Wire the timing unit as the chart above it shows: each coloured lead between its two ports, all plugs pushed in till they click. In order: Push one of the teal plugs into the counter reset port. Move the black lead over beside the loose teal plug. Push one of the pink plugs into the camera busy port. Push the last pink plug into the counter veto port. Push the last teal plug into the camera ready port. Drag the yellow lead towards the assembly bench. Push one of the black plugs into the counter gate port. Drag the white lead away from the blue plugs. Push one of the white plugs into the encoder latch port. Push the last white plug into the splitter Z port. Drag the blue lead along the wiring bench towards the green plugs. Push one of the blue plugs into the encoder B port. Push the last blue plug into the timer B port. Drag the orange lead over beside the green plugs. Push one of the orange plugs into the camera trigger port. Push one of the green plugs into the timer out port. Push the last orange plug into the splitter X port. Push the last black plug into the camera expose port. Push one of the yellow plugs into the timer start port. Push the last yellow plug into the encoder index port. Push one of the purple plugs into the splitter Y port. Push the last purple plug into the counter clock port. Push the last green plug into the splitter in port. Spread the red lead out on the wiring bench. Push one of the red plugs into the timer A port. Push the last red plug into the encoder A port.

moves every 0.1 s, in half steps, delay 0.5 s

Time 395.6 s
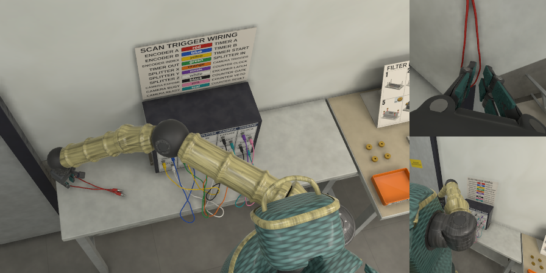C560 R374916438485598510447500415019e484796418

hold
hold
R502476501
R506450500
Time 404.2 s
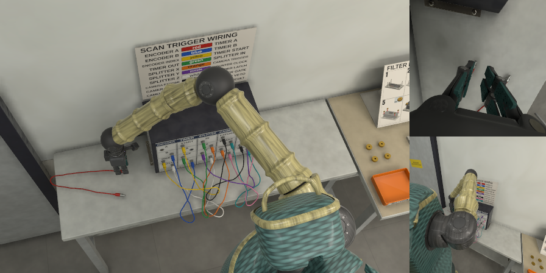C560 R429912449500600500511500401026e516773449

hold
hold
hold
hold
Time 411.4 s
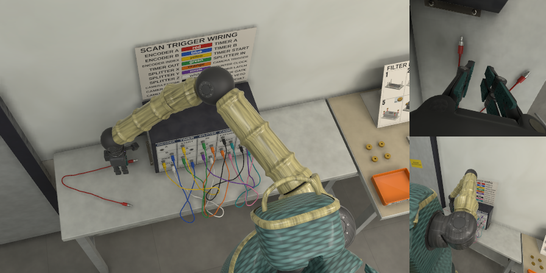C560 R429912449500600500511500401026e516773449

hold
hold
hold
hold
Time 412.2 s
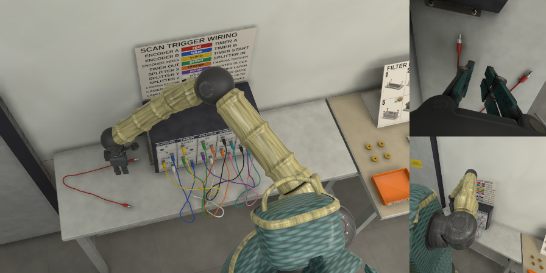C560 R429912449500600500511500401026e516773449

hold
hold
hold
hold
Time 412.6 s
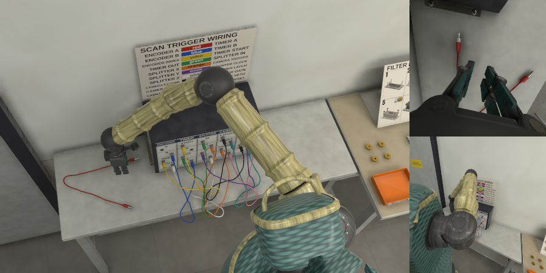C560 R429912449500600500511500401026e516773449

hold
hold
hold
hold
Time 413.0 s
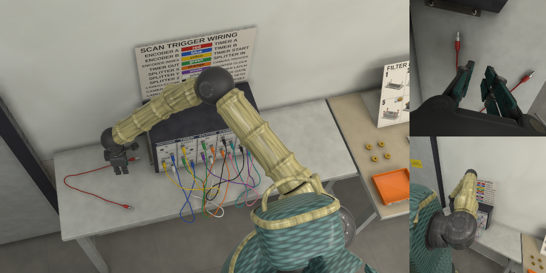C560 R429912449500600500511500401026e516773449

hold
hold
hold
hold
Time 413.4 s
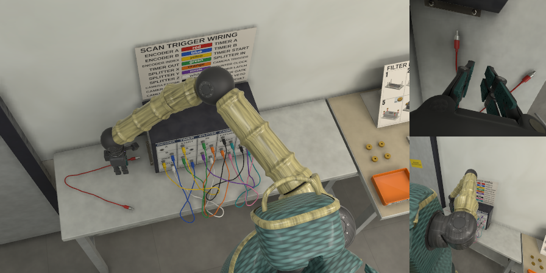C560 R429912449500600500511500401026e516773449

hold
hold
hold
hold
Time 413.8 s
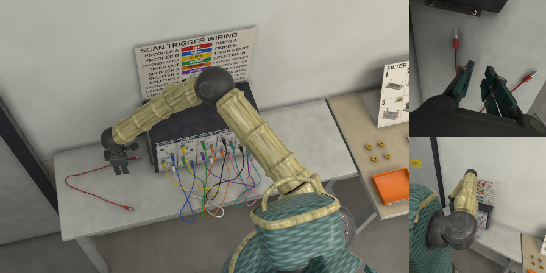C560 R429912449500600500511500401026e516773449

hold
hold
hold
hold
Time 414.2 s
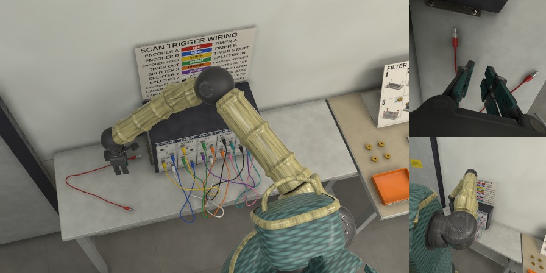C560 R429912449500600500511500401026e516773449

hold
hold
hold
hold
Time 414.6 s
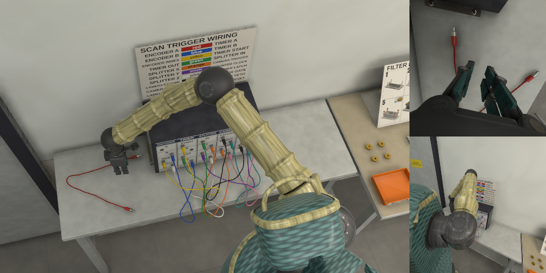C560 R429912449500600500511500401026e516773449

hold
hold
hold
hold
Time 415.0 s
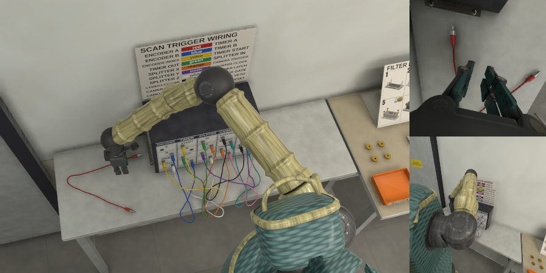C560 R429912449500600500511500401026e516773449

hold
hold
hold
hold
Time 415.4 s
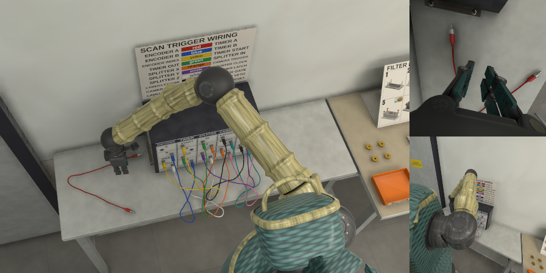C560 R429912449500600500511500401026e516773449

hold
hold
hold
hold
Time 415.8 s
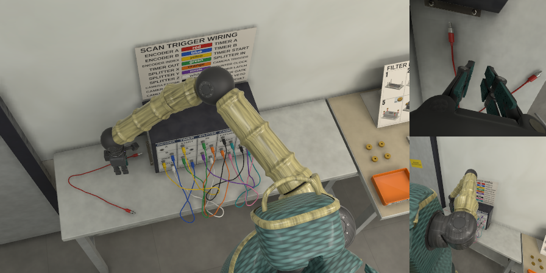C560 R429912449500600500511500401026e516773449

hold
hold
hold
hold
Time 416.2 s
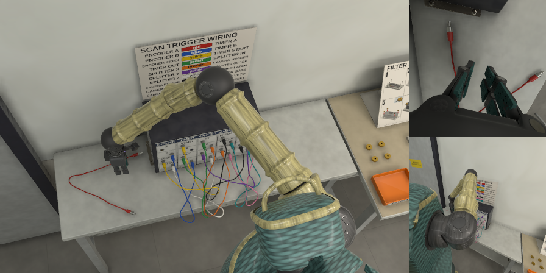C560 R429912449500600500511500401026e516773449

hold
hold
hold
hold
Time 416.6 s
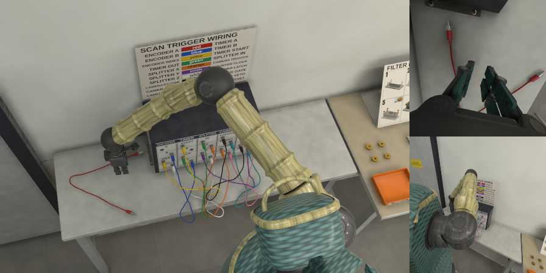C560 R429912449500600500511500401026e516773449

hold
hold
hold
hold
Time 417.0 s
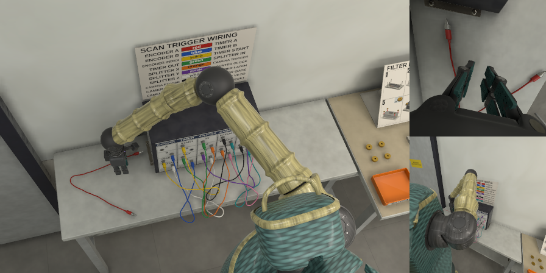C560 R429912449500600500511500401026e516773449

hold
hold
hold
hold
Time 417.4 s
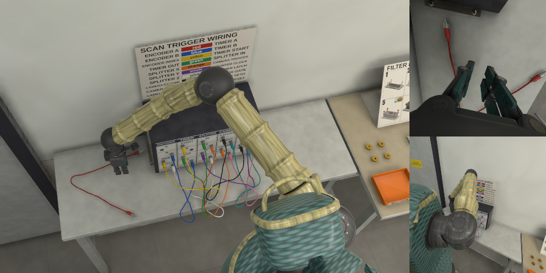C560 R429912449500600500511500401026e516773449

hold
hold
R497498495501502498510
R479498479500516494500
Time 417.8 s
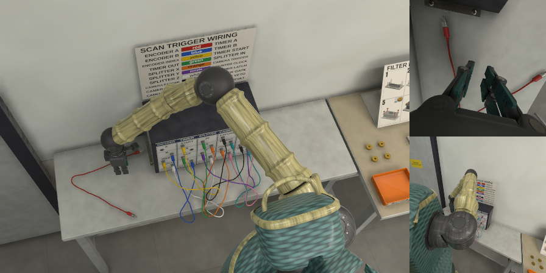C560 R429912449500600500511500401026e516773449

R458500460500530487500
R438504437500542481500
R423506424499550477500e413548428
R423510422498548479500e420562432
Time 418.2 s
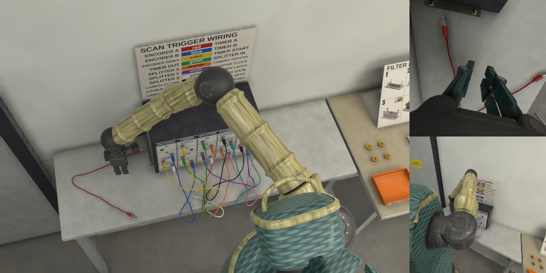C560 R429912449500600500511500401026e516773449

R433516431497542482500e434568442
R453532454495530488500e452568458
R476546476497516495500e473556477
R493544489499506498500
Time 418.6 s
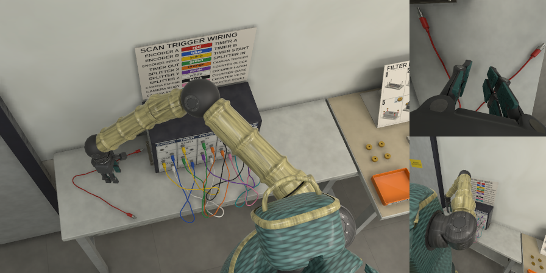C560 R416913437514599497480499402036e500779436

R499532498500502500500
R500518500
R500510500499500502464
R500504500
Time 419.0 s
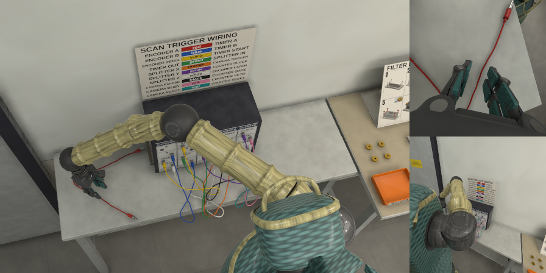C560 R405919426522597490457500410036e490793426

hold
hold
hold
R502492501
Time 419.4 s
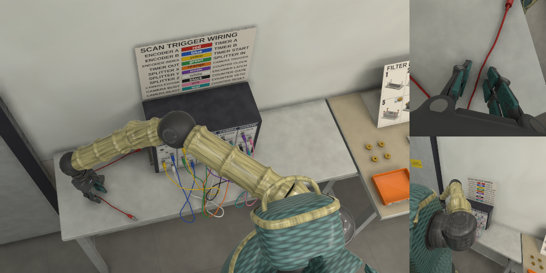C560 R405924426522597489456500410036e489797425

R499482502
R491470508
R486460512502500501500
R481440521503500503500
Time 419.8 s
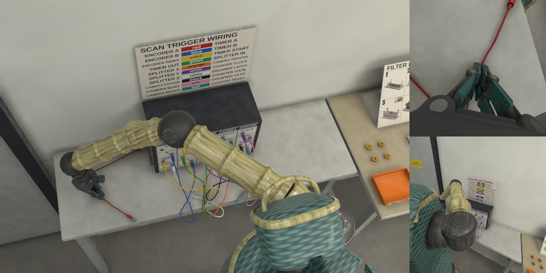C560 R405924426522597489456499410003e489797426

R479424529503500505500
R486416533502500507500e521450515
R494416532504500507500e526444518
R503414530504500507500
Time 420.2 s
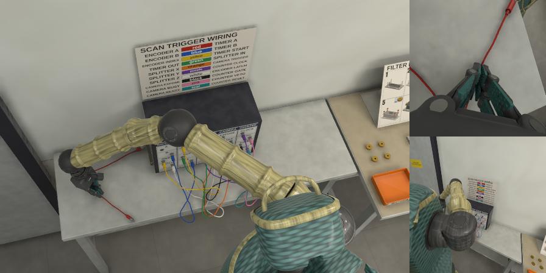C560 R403918427522597489456500410003e489794426

R508414528503500509500
R513414525503500509500
R520414525504500507500
R523416522503500505500e542434513
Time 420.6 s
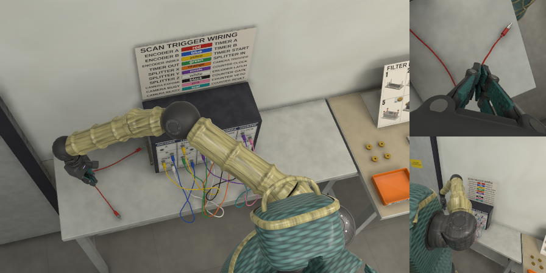C560 R400901434517598492457500410003e493783428

R521418519501500502500e540442512
R517432513e531456507
R512450508500500500500
R507478504
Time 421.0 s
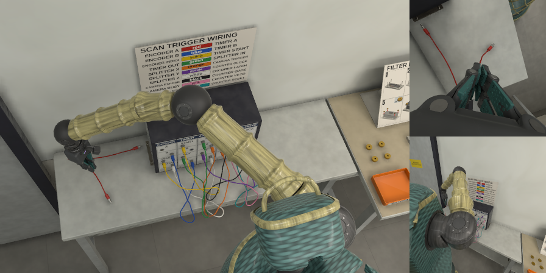C560 R402884439510599495457500410003e499770430

R501494502
hold
hold
hold
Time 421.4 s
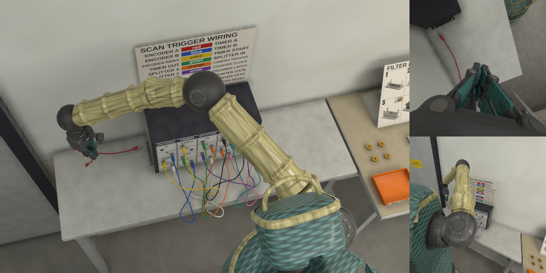C560 R407867443508600496457500410002e508756432

hold
hold
hold
hold
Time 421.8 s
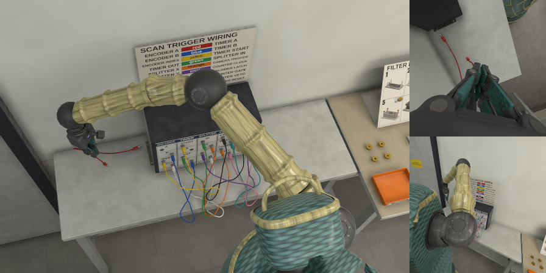C560 R407866443508600496457500410002e509754432

hold
hold
hold
hold
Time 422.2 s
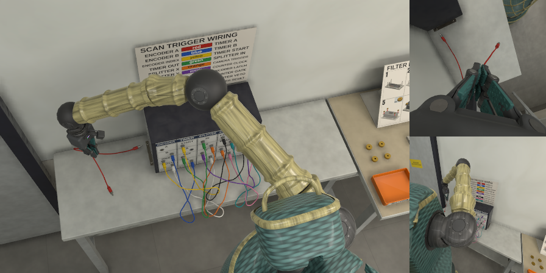C560 R407866443508600496457500410002e509754432

hold
hold
hold
hold
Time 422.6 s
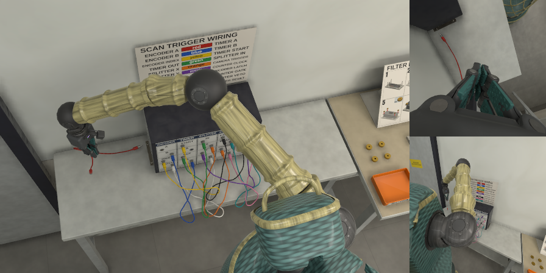C560 R407866443508600496457500410002e509754432

hold
hold
hold
hold
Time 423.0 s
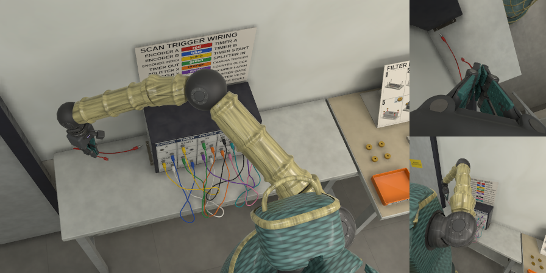C560 R407866443508600496457500410002e509754432

hold
hold
hold
hold
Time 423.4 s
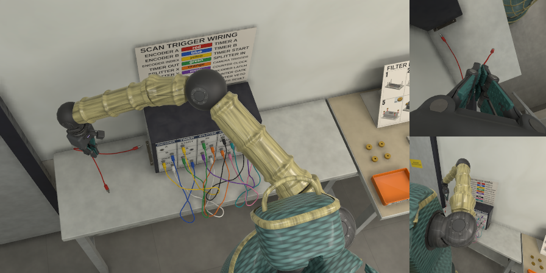C560 R407866443508600496457500410002e509754432

hold
hold
hold
hold
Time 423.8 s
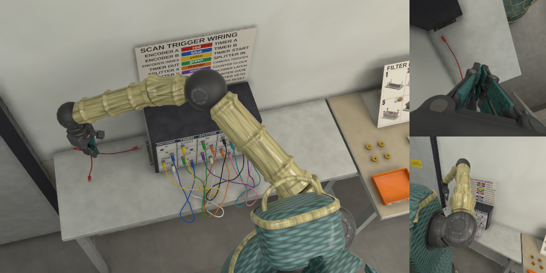C560 R407866443508600496457500410002e509754432

hold
hold
hold
hold
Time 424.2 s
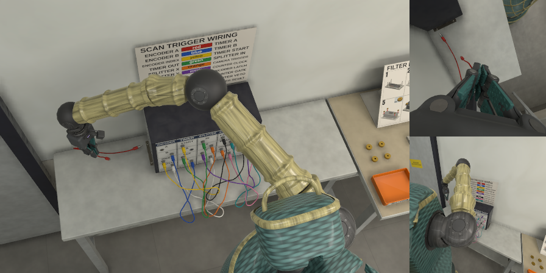C560 R407866443508600496457500410002e509754432

hold
hold
hold
hold
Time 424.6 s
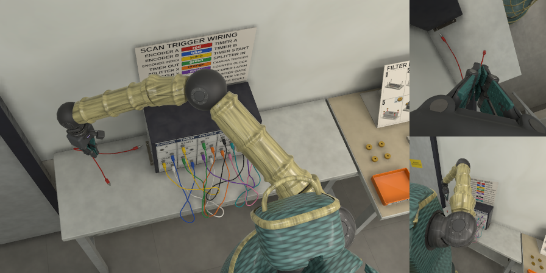C560 R407866443508600496457500410002e509754432

hold
hold
hold
hold
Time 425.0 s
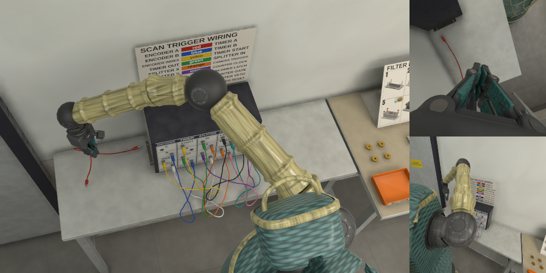C560 R407866443508600496457500410002e509754432

hold
hold
hold
hold
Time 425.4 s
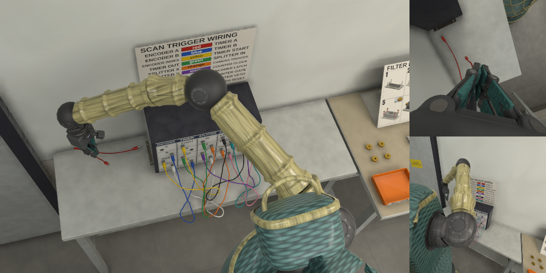C560 R407866443508600496457500410002e509754432

hold
hold
hold
hold
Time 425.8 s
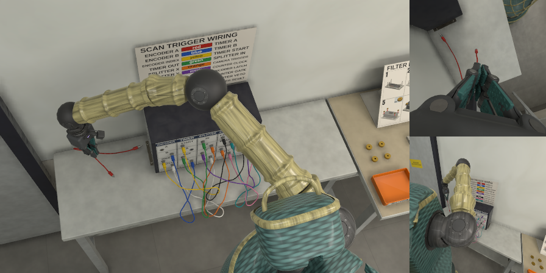C560 R407866443508600496457500410002e509754432

hold
hold
hold
hold
